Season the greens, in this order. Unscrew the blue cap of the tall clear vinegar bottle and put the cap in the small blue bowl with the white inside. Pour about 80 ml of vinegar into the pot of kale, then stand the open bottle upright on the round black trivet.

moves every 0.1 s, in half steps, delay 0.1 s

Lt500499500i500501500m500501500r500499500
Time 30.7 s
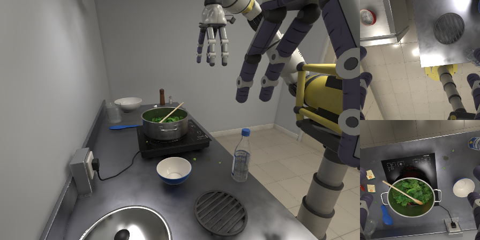C522 R538510484500600500517500401202t529383735i529616735m471616735r471384735e624453561 L548522318500600500483500599202t529617735i529383735m471383735r471617735e651467269

L500504503503500500500t500488500i500512500m500512500r500488500
L504510507507498502500
L508522514513496502500t500490500i500511500m500511500r500489500
L514536520521494502500t500494500i500511500m500511500r500489500
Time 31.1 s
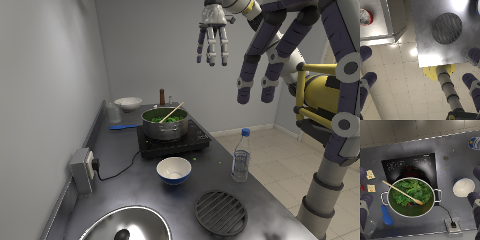C522 R538510484500600500517500401202t529383735i529616735m471616735r471384735e624453561 L549523320499600503482497598185t529605735i529395735m471395735r471605735e652468268

L516546529530492502500t500495500i500511500m500511500r500489500
L520552533535488502500t500494500i500511500m500511500r500489500
L520554536540486501500t500493500i500511500m500511500r500489500
L520552536540486498500t500492500i500511500m500511500r500489500
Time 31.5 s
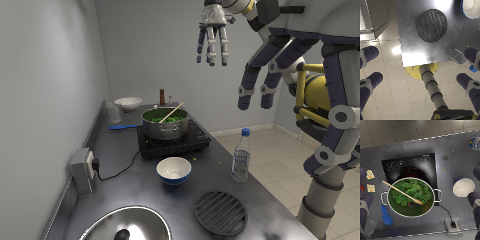C522 R538510484500600500517500401202t529383735i529616735m471616735r471384735e624453561 L552533327497598522475478594164t529597735i529408735m471408735r471592735e656476258

L519552532540486495500t500492500i500511500m500511500r500489500
L517550533540484495500t500492500i500511500m500511500r500489500
L518548530538484494500t500491500i500511500m500511500r500489500
L519548532538484491500t500491500i500504500m500505500r500496500e524590444
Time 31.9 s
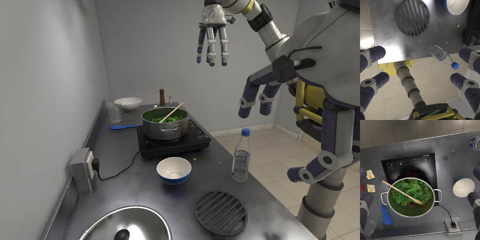C522 R538510484500600500517500401202t529383735i529616735m471616735r471384735e624453561 L556544336495587548463453580135t529585735i529424735m471424735r471576735e663494243

L518548530539484488500t500491500i500505500m500505500r500495500
L516548529537482487500t500490500i500504500m500504500r500496500
L515546527536482488500t500502500i500501500m500501500r500499500
L516546529536482485500t500495499i500513499m500513499r500487499
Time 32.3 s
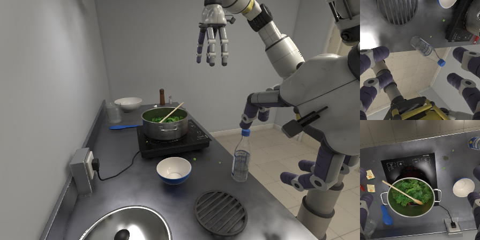C522 R538510484500600500517500401202t529383735i529616735m471616735r471384735e624453561 L559553342495575566451441564121t529575735i529428735m471429735r471572735e667506236

L515544527534482484500t500497500i500501500m500501500r500499500
L513544526533482483500t500495500
L515542527533482483500t500497500
L516540526532482481500i500498500
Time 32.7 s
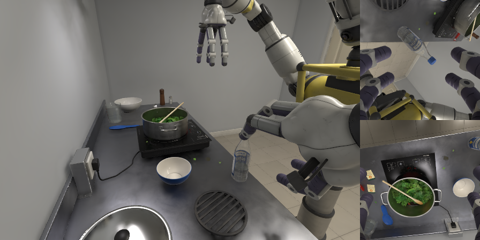C522 R538510484500600500517500401202t529383735i529616735m471616735r471384735e624453561 L562562350492557582435435539116t529572735i529430735m471430735r471570735e674525228

L516542526530482480500
L513542526530482480500
L513542526529482478500
L515542527529484478500
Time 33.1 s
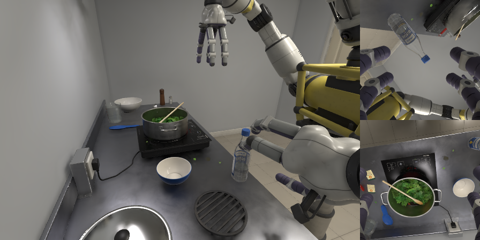C522 R538510484500600500517500401202t529383735i529616735m471616735r471384735e624453561 L565570356489540591422440517115t529570734i529430735m471430735r471570735e679538225

L515542527528484477500
L515540527526482475500
L516542526523482472500
L518542527523482472500
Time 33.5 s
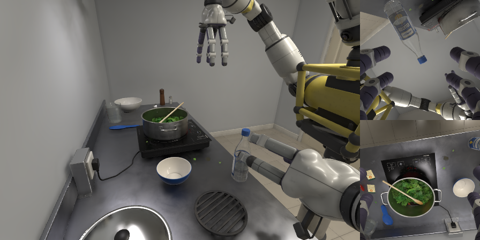C522 R538510484500600500517500401202t529383735i529616735m471616735r471384735e624453561 L567576362484527595412452499115t529570734i529430735m471430735r471570735e683545224

L516542529522484471500
L516544532519484471500
L516544532516484468500
L517544533514484468500
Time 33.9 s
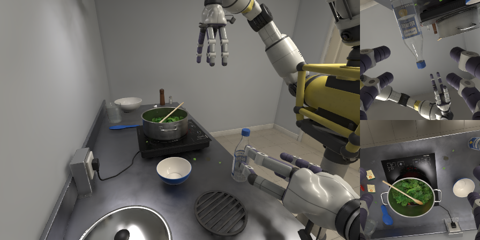C522 R538510484500600500517500401202t529383735i529616735m471616735r471384735e624453561 L571586369477516596405476481115t529570734i529430735m471430735r471570735e687552223

L515546539511486468500
L509546547508488473500
L501546554503490477500
L496542554500494486500
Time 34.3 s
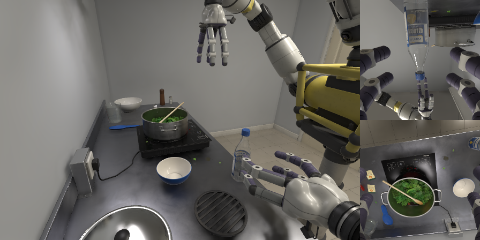C522 R538510484500600500517500401202t529383735i529616735m471616735r471384735e624453560 L572595378471514595404497471115t529570734i529430735m471430735r471570735e682549224

L493532548500498492500
L491524537e440470513
L492514521
hold
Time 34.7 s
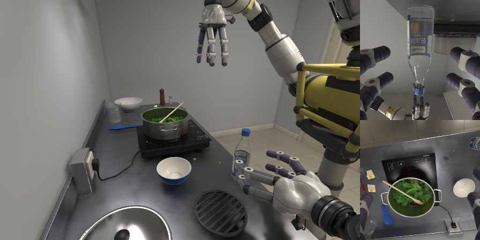C522 R538510484500600500517500401202t529383735i529616735m471616735r471384735e624453560 L571600386470515594405500470115t529570734i529430735m471430735r471570735e672544226

hold
hold
L499500501t500499500i500501500m500501500r500499500
L498504507t500495500i500505500m500505500r500495500
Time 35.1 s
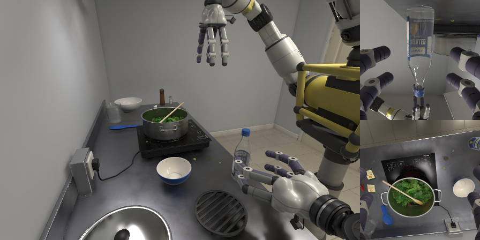C522 R538510484500600500517500401202t529383735i529616735m471616735r471384735e624453561 L571600386470515594405500470115t529570734i529430735m471430735r471570735e670543226

L495508515e477490505
L491514528t500495500i500505500m500505500r500495500e456482512
L488518539t500491500i500510500m500510500r500490500e442484517
L485520548t500488500i500512500m500512500r500488500e433490519
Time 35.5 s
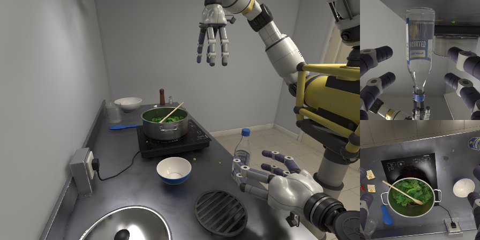C522 R538510484500600500517500401202t529383735i529616735m471616735r471384735e624453560 L569602391471515594405500470100t529563735i529437735m471437735r471563735e661540229

L485522548t500489500i500511500m500511500r500488500e436498519
L488516542t500493499i500510499m500510499r500490499e447500517
L492512532t500498500i500503500m500503500r500497500e460498516
L494506520t500492499i500512498m500512498r500488498e474494511
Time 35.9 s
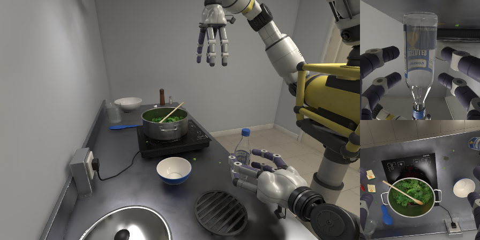C522 R538510484500600500517500401202t529383735i529616735m471616735r471384735e624452560 L566606400471515594405500470077t529552734i529449734m471449734r471551734e649540233

L495504513t500500501i500499500m500499500r500501500e483496508
Le493498504
hold
hold
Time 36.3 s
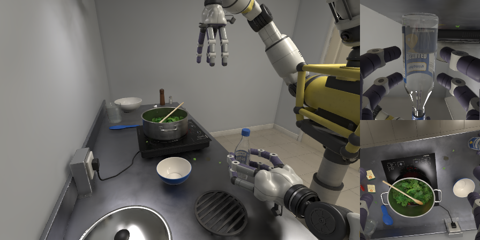C522 R538511484500600500517500401202t529383735i529616735m471616735r471384735e624453560 L566606402470515594405500470075t529551735i529450734m471450734r471550734e646539234

Lt500494499i500504500m500504500r500496500
hold
Li500504500m500504500r500495500
Lt500496500i500504500m500504500r500496500
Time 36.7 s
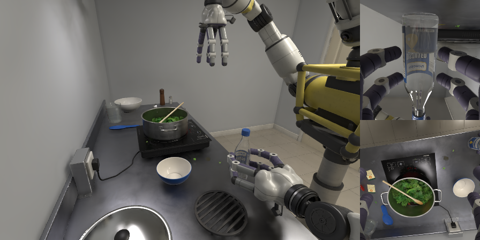C522 R538510484500600500517500401202t529383735i529616735m471616735r471384735e624453560 L566606402470515594405500470068t529546734i529452734m471452734r471548734e646539234

Lt500496500i500504500m500504500r500496500
Lt500496500i500504500m500504500r500496500
Lt500501500i500504500m500499500r500496500
Li500499500m500499500r500496500
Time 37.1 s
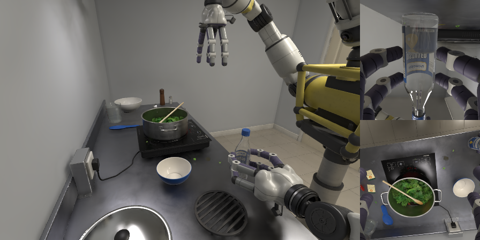C522 R538510484500600500517500401202t529383735i529616735m471616735r471384735e624453560 L566606402470515594405500470061t529543734i529456734m471455734r471543734e646539234

Lt500500501i500501500m500501500r500500501
Lt500489498i500514497m500515497r500486497
L501500501t500479494i500530491m500530491r500471491
Lt500473490i500539486m500540486r500461485
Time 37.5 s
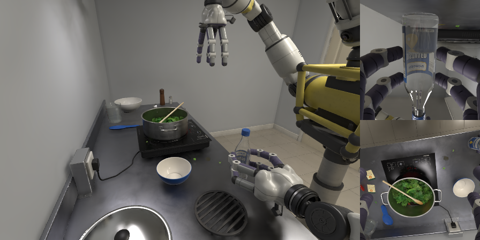C522 R538510484500600500517500401202t529383735i529616735m471616735r471384735e624453560 L566606402470515594405500470058t529542734i529457734m471457734r471541735e646539234

Li500538487m500538487r500462486
hold
Lt500475492
hold
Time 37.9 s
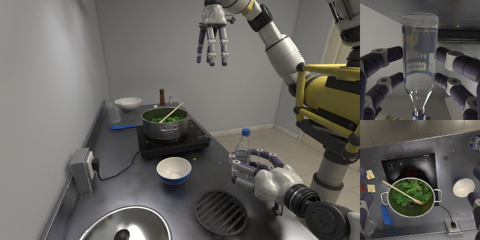C522 R538510484500600500517500401202t529383735i529616735m471616735r471384735e624453560 L566606402470515594405500470057t529540734i529458734m471457734r471540734e646539234

hold
R500504492t500512500i500488500m500488500r500512500 L500496500
R500510483499500501500 L500492500e499484501
R501520466497500500500t500510499i500489499m500489499r500511499 L497486497499500501500e498474504
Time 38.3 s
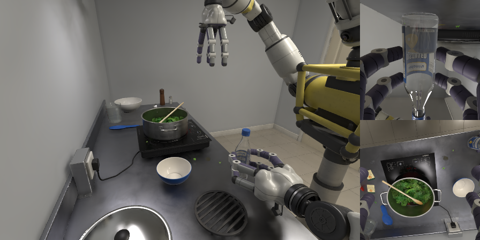C522 R538511482500600499517499401187t529394735i529606735m471606735r471394735e623453560 L566606402470515594405500470057t530540734i529458734m471457734r471540734e646538234

R503528453496502501500t500506499i500490499m500490499r500510499 L494480497497500500500e497468508
R502536438494502503500t500505500i500489500m500489500r500511500 L486478494494500500500e495452510
R503540428493502504500t500506500i500488500m500488500r500512500 L476476489493500504500e490438518
R505542424491502503500t500508500i500488500m500488500r500512500 L465478483489500505500
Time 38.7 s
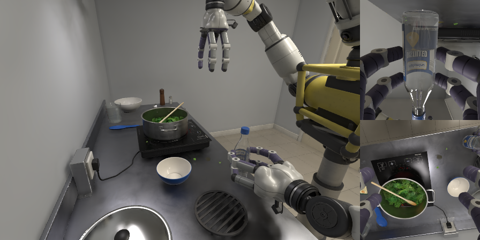C522 R538517472499600497516497401169t529400734i529595735m471595735r471405734e622453557 L564603401470518594405499470056t530540734i529458734m471458734r471540734e646533235

R505544424491502503500t500508500i500488500m500488500r500512500 L461484482486500505500
R503544425491502503500t500508500i500488500m500488500r500512500 L457484480486500505500
R503544425491500503500t500508500i500488500m500488500r500513500 L455484479486500505500
R503544425489500503500t500509500i500488500m500488500r500512500 L455484479484498504500
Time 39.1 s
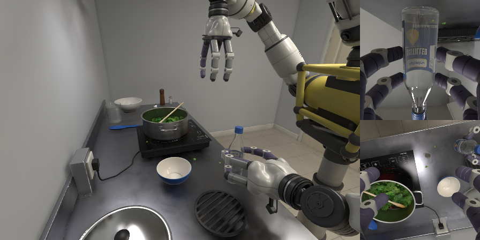C522 R539527456497600493514493401143t529411734i529580734m471580734r471420734e619454551 L556600397469525592405493470056t530540734i529458734m471458734r471540734e644519240

R505544424489502503500t500510500i500488500m500488500r500512500 L455484479484498504500
R505544424490502504500t500510500i500488500m500488500r500512500e488502473 L461486482486500505500
R503542425490502504500t500510500i500488500m500488500r500512500e489502471 L466488485489500505500
R502544424490502504500t500510500i500488500m500488500r500512500 L476492489491498503500e497476514
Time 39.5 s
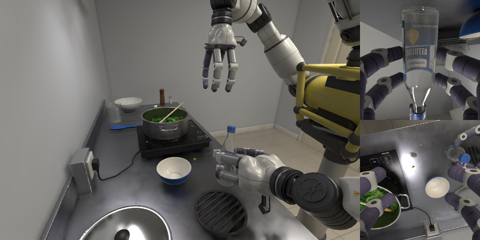C522 R540536440496599488513488402116t529424734i529565734m471565734r471436734e615455545 L547598392469533589405487472056t530540734i529458734m471458734r471540734e642505246

R502544424490502504500t500511500i500488500m500488500r500512500 L483494494494498503500
R502542421489502503500t500512500i500488500m500488500r500512500 L492494497
R501540422489502503500t500512500i500488500m500488500r500512500
R499538424t500512500i500489500m500489500r500511500
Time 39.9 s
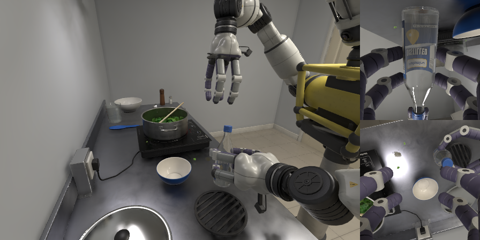C522 R540546421494598482512483402083t529440734i529548735m471548735r471452734e611458535 L544597391468536588405485472056t530540734i529458734m471458734r471540734e641501248

R499536424491500503500t500512500i500495500m500495500r500505500
R499532429490502504500t500512500i500496500m500496500r500504500
R499528441t500511500
R500518459494500503500t500505499i500489498m500489498r500511498 L501498501
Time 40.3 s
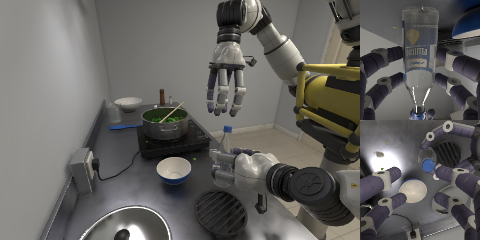C522 R540552408493597478511479403063t529454734i529542734m471542734r471458734e608460527 L544597391468536588405485471056t530540734i529458734m471458734r471540734e641502248

R501512472494500503500t500503500i500499500m500499500r500501500
R497506489t500507499i500490498m500490498r500509498
Rt500502501i500505501m500505501r500495501
hold
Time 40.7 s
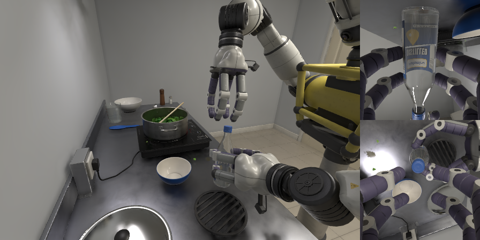C522 R540554403492597476511477403047t529462734i529534733m471534733r471465733e607461524 L544597391468536588405485471056t530540734i529458734m471458734r471540734e641502248

hold
R500504500499504499500t500501500i500501501m500501501r500499501
R500510500500508497500t500507498i500489498m500489498r500510498
R499520501499514496500t500504500i500495500m500495500r500504500
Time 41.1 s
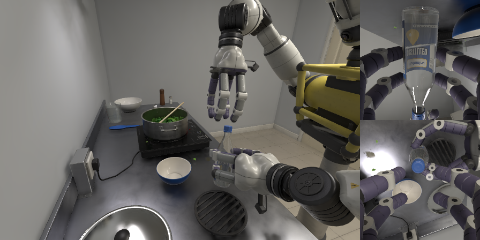C522 R540555403492597476508476403050t529462734i529538734m471538734r471462734e607461524 L544597391468536588405485471056t530540734i529458734m471458734r471540734e641502248

R497530500497522494500t500509498i500488497m500488497r500512497
R496536501497524494500t500499501i500501501m500501501r500499501
R497538500497524494500i500503501m500503501r500497501
R499532499499518496500
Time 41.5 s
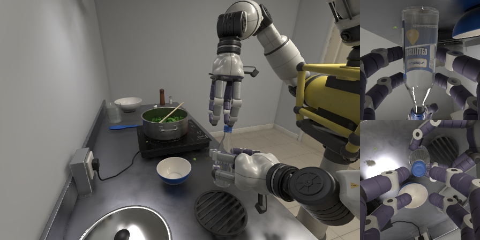C522 R539561403492597475494475403039t529467734i529532734m471532734r471468733e607461523 L544597391468536588405485471056t530540734i529458734m471458734r471540734e641502248

R499526499500512497500
R499516499500506500500
R499508499t500506500i500494500m500494500r500506500
R500502500499498501500t500512500i500488500m500488500r500512500
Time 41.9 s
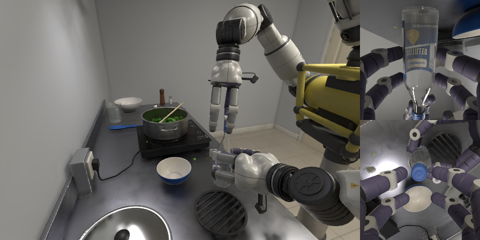C522 R539566403492597476485475404045t529464735i529535734m471535734r471464734e606462521 L544597391468536588405485471056t530540734i529458734m471458734r471540734e641502248

R501500499500496500500t500512500i500488500m500488500r500512500
R500500500501494501500t500502500i500494500m500494500r500506500
R500500497501494501500t500505497i500492496m500493497r500506497
R500500497500494503500t500516493i500478490m500481491r500519491
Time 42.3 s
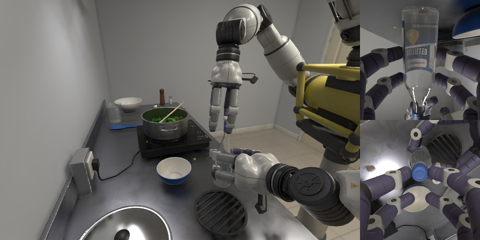C522 R539566402492597476489475404028t529473735i529526735m471523734r471477734e606462522 L544597391468536588405485471056t530540734i529458734m471458734r471540734e641502248

R500498497500492503500t500526488i500466483m500469484r500531484
R500498497500492503500i500466484
R500498497501490501500t500527489i500463484m500480491r500520491
R502498496501484504500
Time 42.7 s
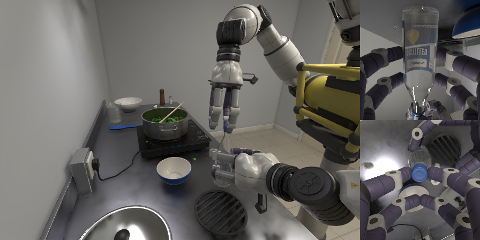C522 R539566402492597476495475403024t530475734i529525733m471510727r471490727e605463522 L544597391468536588405485471056t530540734i529458734m471458734r471540734e641502248

R500496494503476506500
R502496493501468507500 Li500539486m500538487r500464487
R502496490503464509500
R503498492503464509500
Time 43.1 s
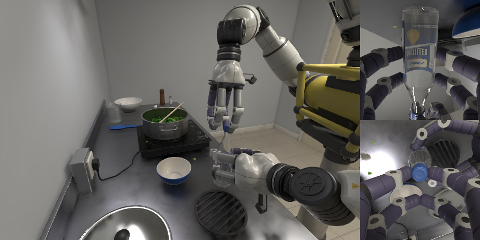C522 R539566401492597475513476404024t531475734i529525734m471509728r471490728e603464522 L544597391467536587406484471056t530540734i529458734m471457734r471540733e641502247

R505496490504462510500
R503496492504460510500
R503498492504458510500 L500498500499502499500
R506498489504450510500
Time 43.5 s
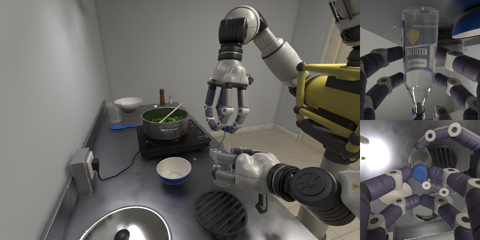C522 R539566398491597476545482412024t530475734i529525734m471509728r471490728e600468523 L544597391467536587406485471056t530540734i529458734m471458734r471540734e641502248

R509496489504442513500
R513498488505434517500
R516498488507426519500e484520507
R519498491507422519500
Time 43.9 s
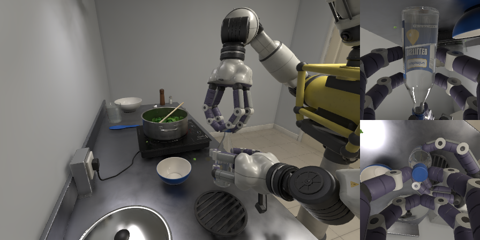C522 R541565396492597475577491437024t530475734i529525734m471509728r471490728e596472524 L544597391468536587405485472056t530540734i529458734m471457734r471540734e641501248

R517498492507422519500
R517500495507422519500
R520500498507422519500
R521500499507424519500
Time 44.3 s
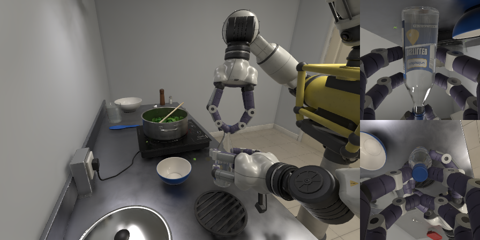C522 R545565395492597476599506489024t530476734i529525734m471509728r471490728e592477526 L544597391468537587405485472056t530540734i529458734m471458734r471540734e641501249

R520500503508422520500
R520502506507422519500e485520517
R517502509507422519500
R517502512507422519500i501462483
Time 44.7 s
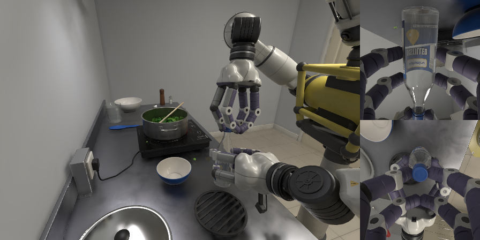C522 R549565395492597475587519546024t530476734i529525734m471509728r471490728e589482529 L544597391468537587405485471056t530540734i529458734m471458734r471540734e641501249

R514504515507422519500
R511504514507422519500
R509504519508422520500
R507504519508424520500
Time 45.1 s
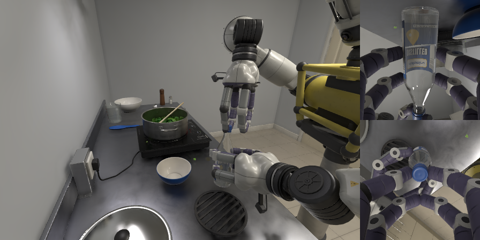C522 R552566399491596475537526589024t530476734i529525734m471509728r471490728e584490535 L544597391468536587405486471056t530540734i529458734m471458734r471540734e641501249

R504504518507424519500e487526518
R499504520508420520500i501462482e488526517
R497504520508420520500i501462482e487528515
R495502518508420520500i501462482e485530514
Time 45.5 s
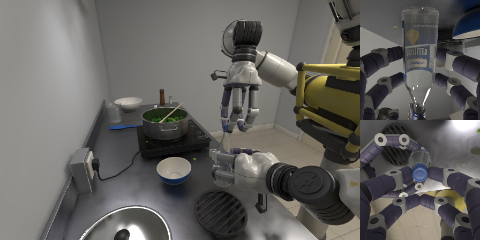C522 R553567403491596475479523595024t530476734i529525734m471509728r471490728e581496539 L544597391468536587405486471056t530540734i529458734m471458734r471540734e641501249

R492502518508422520500i501462482e487530512
R488502517508424520500i501462482e488528511
R487502515508422520500i501462482e488528508
R484500512508422520500i501462482e489526505
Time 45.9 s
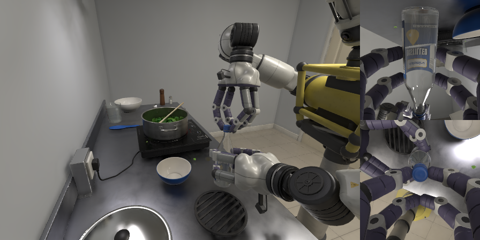C522 R551568406491596475427511568024t530476734i529525734m471509728r471490728e578503543 L544597391468536588405486471056t530540734i529458734m471458734r471540734e641501248

R483500511508422520500i501462482e489526503
R480500508507424519500i501462482e490524498 L500500500
R480498505508422520500i501462482
R480498502508422520500i502462482
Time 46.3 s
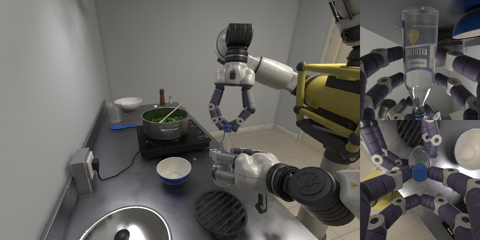C522 R548568408492597475403499524024t530476734i529525734m471509728r471490728e576507543 L544597391468536588405486471056t530540734i529458734m471458734r471540734e641501248

R480494499506424521500i502462482
R483494497507432519500i502462482
R487494498505444514500i502462482
R492494497504460510500i502462482
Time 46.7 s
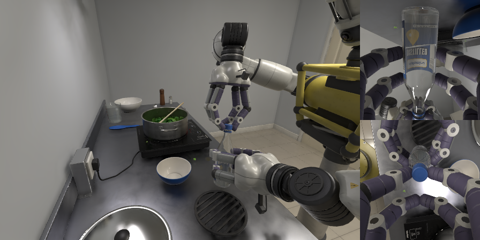C522 R543567408492597475407484467024t530476734i529525734m471509728r471490728e574513541 L544597391468536588405485472056t530540734i529458734m471458734r471540734e641501248

R494494500501478507500i502462482
R497494500501492504500i502462482
R500494500i502462482
R501496499i502462482
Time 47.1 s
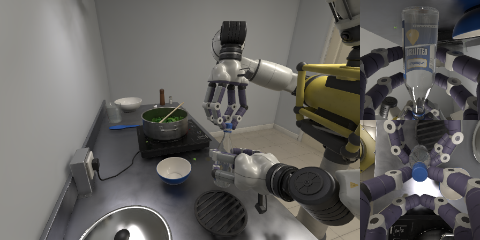C522 R543566408492597475412482457024t530475734i529525734m471509728r471490728e574513541 L544597391468536588405485472056t530540734i529458734m471458734r471540734e641501248

Ri502462482
R500500500500500500500i502462482
Ri502462482
R500498500i502462482 Lr501464488
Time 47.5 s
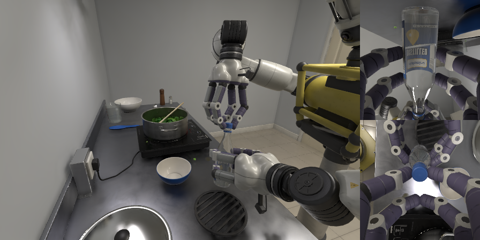C522 R543566408492597476412482457024t530476734i529525734m471509728r471490728e574513540 L544597391468536588405485472056t530540734i529458734m471458734r471540734e641501248

R501494501i502462482
R501488504i502462482
R501480507500504500500i502462482
R498472510499510499500t500519492i501471488m500485493r500515493e508478509
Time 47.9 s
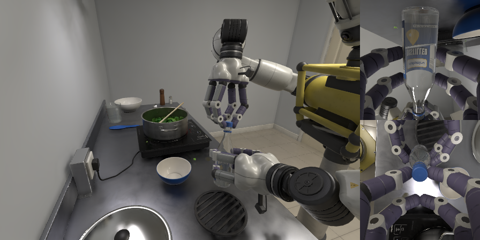C522 R543564409492597476412482457024t530476734i529525734m471509728r471490728e574513541 L544597391468536588405485472056t530540734i529458734m471458734r471540734e641501248

R494468514496522496500t500507498i501490497m500495498r500505498
R490466521494536494500t500501500i500499500m500499500r500501500
R482472525493554490500t500501500
R477476525490566487500
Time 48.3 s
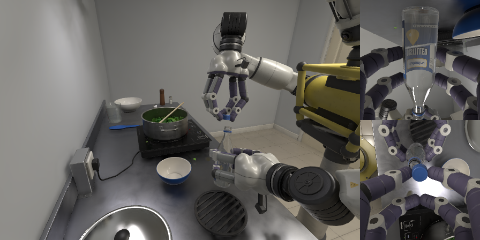C522 R540557413489596475403485483028t530474735i529527735m471511729r471488729e577507545 L544597391468536588405485472056t530540734i529458734m471458734r471540734e641501248

R474478522488570487500m500498499r500502499
R474480522488572487500e515476524
R471484519488572487500t500503499i500496499e516474523
R470484515485572487500
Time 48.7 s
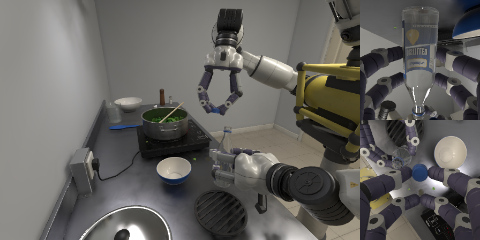C522 R534553417485595473407496536028t530474735i529527735m471511729r471488729e580502549 L544597391468536588405485472056t530540734i529458734m471458734r471540734e641501248

R466486510485572487500t500504498
R463488507483574485500i500495498
R460494505483574485500t500504498i500494498
R459500500482572487500
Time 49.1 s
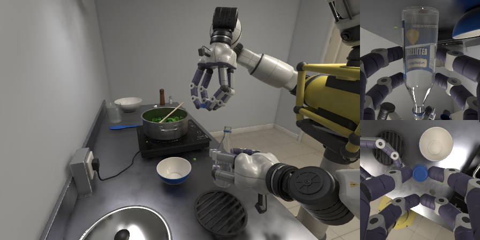C522 R528550419481594471434510574027t530474734i529527735m471511729r471488729e581500551 L544597391468536588405485472056t530540734i529458734m471458734r471540734e641501248

R456504497481572485500t500505498i500493498e506488500
R455510493481572485500
R455516487479570487500i500492498
R454524483478572485500t499501500i500495499m500510505r500490505
